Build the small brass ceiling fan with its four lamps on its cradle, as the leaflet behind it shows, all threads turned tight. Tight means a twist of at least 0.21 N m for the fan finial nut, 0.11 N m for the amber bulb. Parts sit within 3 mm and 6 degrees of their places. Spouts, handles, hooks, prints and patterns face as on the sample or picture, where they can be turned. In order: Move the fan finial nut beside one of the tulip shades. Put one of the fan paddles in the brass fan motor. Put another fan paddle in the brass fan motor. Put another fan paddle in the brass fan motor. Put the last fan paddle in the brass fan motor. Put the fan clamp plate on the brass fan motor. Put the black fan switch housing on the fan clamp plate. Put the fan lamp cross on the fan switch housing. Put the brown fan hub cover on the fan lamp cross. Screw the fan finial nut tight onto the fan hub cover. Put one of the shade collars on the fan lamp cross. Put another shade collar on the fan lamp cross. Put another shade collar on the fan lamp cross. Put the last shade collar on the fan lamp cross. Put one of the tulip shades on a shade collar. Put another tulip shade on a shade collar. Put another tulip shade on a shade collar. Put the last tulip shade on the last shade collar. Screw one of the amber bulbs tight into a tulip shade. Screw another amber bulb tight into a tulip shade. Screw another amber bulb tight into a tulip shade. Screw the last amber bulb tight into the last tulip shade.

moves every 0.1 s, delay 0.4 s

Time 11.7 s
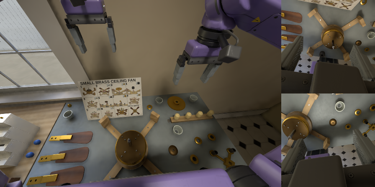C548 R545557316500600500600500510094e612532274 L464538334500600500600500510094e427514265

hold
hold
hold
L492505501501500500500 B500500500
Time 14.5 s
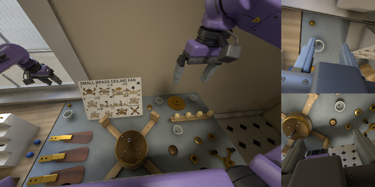C548 R545557316500600500600500510094e612532274 L365602359498596526599500511050e379554262

L498552502
L500553501e499522505
L501554501
L500553500
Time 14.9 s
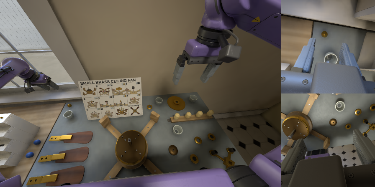C548 R545557316500600500600500510094e612532274 L350618363497595530599500511050e380561267

L501550500
L500539500
L500528500
L500514500
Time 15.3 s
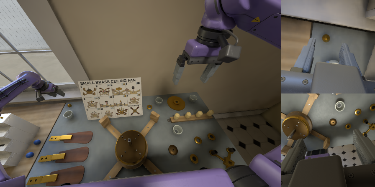C548 R545557316500600500600500510094e612532274 L349637363497595531599500511050e380569269

L501506500
hold
hold
hold
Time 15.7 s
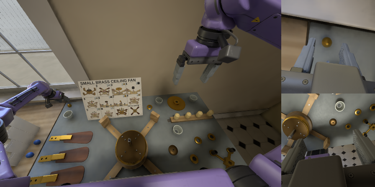C548 R545557316500600500600500510094e612532274 L349652363497595531599500511050e382575272

L500504500
L500510501
L500520501
L499527502
L500531501
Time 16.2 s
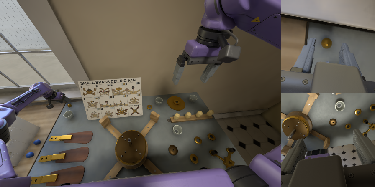C548 R545557316500600500600500510094e612532274 L349653363497595531599500511050e382575272

L500529501
L500521500
L500512500
L500505500
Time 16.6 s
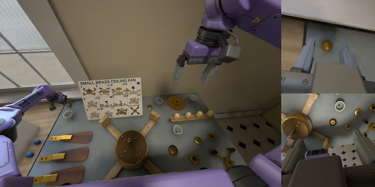C548 R545557316500600500600500510094e612532274 L349660364497595531599500511050e383579274

L500502500500499500460
L500500500500499500460
L500500500500500500460
L500500500500500500490
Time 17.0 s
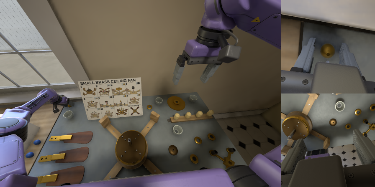C548 R545557316500600500600500510094e612532274 L349668364497595531599500511050e386584277

L500499500500500500490
L500493500500500500490
L500485500
L500471500
L500459499
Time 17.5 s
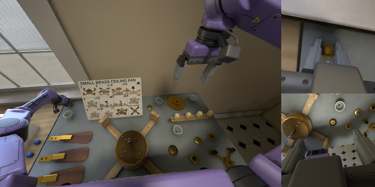C548 R545557316500600500600500510094e612532274 L349668364497595531599500511028e386585277

L501449499e487473486
L501446499e489475485
L501448500
L502454498
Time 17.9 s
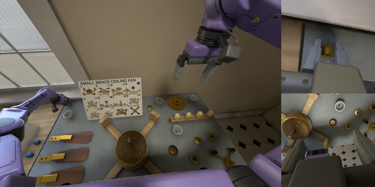C548 R545557316500600500600500510094e612532274 L349664364497595531599500511028e385581276

L509474495
L517498490
L526527486
L531547483
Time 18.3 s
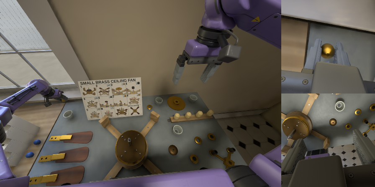C548 R545557316500600500600500510094e612532274 L349645364496595531599500512028e381572271

L533557482e493512490
L530558484
L522548489
L513537493
